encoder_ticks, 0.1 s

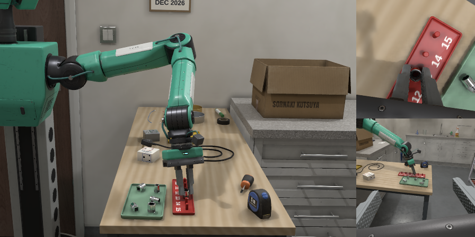R joints 51 22 -27 98 -66 69 -56, 584 -17 1146, -12 99 -7, 97 13 22, 110. L joints -7 105 -18 99 -89 45 31, 502 654 879, 32 11 -94, 33 -95 0, 17. Torso joints 589. Camera 1561 598 1379, -97 3 -26, 2 100 2
2631,2302,1737,3163,1292,2836,1413,110,1964,3244,1840,3177,1035,2559,2396,17,589

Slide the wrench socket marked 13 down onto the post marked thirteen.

2631,2301,1736,3163,1292,2836,1413,110,1960,3241,1844,3175,1037,2563,2392,0,588
